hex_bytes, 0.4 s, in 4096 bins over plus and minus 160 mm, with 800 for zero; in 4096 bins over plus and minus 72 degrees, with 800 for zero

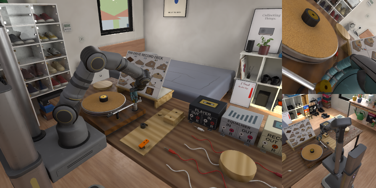R -53 512 949, 0 100 0, -50 0 87, 18, tips 12 23 104, 19 53 105, 4 54 105. Base. Camera 1417, -1 44 90, 100 2 0

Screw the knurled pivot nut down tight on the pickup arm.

7FB80780C801804C83F6F80280D806800800800800800800800800800
